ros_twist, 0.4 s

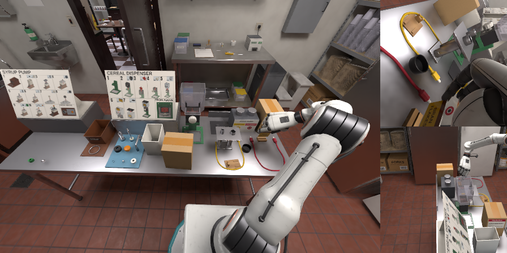R 621 -313 102, 40 2 -92, -4 100 0, 42, tips 21 23 177, 21 110 178, 9 64 89, -15 61 79, -31 60 72. Base. Camera 22 157 778, 68 2 -73, 3 -100 0

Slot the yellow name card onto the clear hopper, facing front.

twist: {linear: {x: -0.167, y: 0.038, z: 0.142}, angular: {x: -0.03, y: -0.01, z: -0.01}}
gripper: {position: 0.027}
thumb: {thumb_x: 0.000, thumb_y: 0.000, thumb_z: 0.000}
index: {index_x: 0.000, index_y: 0.000, index_z: 0.000}
middle: {middle_x: 0.000, middle_y: 0.000, middle_z: 0.000}
ring: {ring_x: 0.000, ring_y: 0.000, ring_z: 0.000}
little: {little_x: 0.000, little_y: 0.000, little_z: 0.000}
cmd_vel: {linear: {x: 0.000, y: 0.000}, angular: {z: 0.000}}
